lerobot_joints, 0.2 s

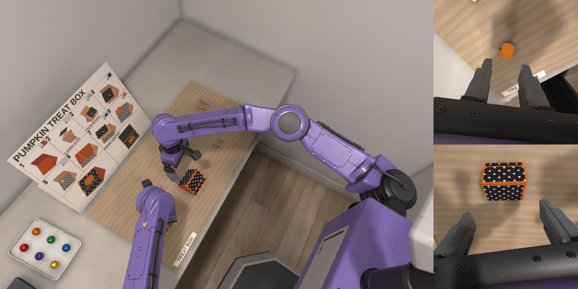R joints 99 7 55 49 -23 -98 49, 596 -100 112, -21 -1 -98, -24 97 4, 94. L joints 83 28 87 87 -65 -101 -131, 531 85 100, 0 0 -100, -66 -75 0, 40. Torso joints 817. Base. Camera 326 221 1074, 20 -42 -88, -83 -55 8
{"right_j1.pos": 98.8, "right_j2.pos": 7.1, "right_j3.pos": 54.7, "right_j4.pos": 49.3, "right_j5.pos": -23.4, "right_j6.pos": -97.9, "right_j7.pos": 48.6, "right_grip.pos": 100, "left_j1.pos": 82.9, "left_j2.pos": 28.3, "left_j3.pos": 87.5, "left_j4.pos": 87.4, "left_j5.pos": -64.8, "left_j6.pos": -100.8, "left_j7.pos": -130.8, "left_grip.pos": 42, "t1.pos": 816.9, "forward.pos": 0.0, "left.pos": 0.0, "turn_left.pos": 0.0}

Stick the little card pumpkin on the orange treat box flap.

{"right_j1.pos": 97.5, "right_j2.pos": 8.1, "right_j3.pos": 58.0, "right_j4.pos": 49.4, "right_j5.pos": -25.9, "right_j6.pos": -99.2, "right_j7.pos": 29.3, "right_grip.pos": 100, "left_j1.pos": 81.1, "left_j2.pos": 27.7, "left_j3.pos": 86.7, "left_j4.pos": 86.3, "left_j5.pos": -67.2, "left_j6.pos": -98.6, "left_j7.pos": -132.6, "left_grip.pos": 42, "t1.pos": 816.9, "forward.pos": -0.2, "left.pos": 0.0, "turn_left.pos": 0.0}
